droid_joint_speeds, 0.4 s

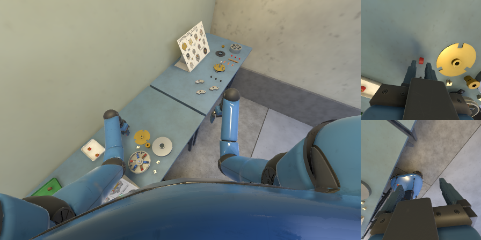R joints 15 11 104 0 -115 -15, 475 -324 179, 0 0 -100, 0 -100 0, 94. L joints 11 21 66 0 -87 -35, 550 303 44, 0 0 -100, -41 -91 0, 25. Torso joints 845. Base. Camera 98 -11 895, 50 -8 -86, -17 -99 0

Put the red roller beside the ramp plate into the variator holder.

[0.00, 0.00, -0.01, 0.00, 0.00, 0.00, 0.00, 0.00, 0.02, -0.11, 0.00, 0.09, 0.00, 0.73, 0.000, 0.000, 0.000, 0.000]
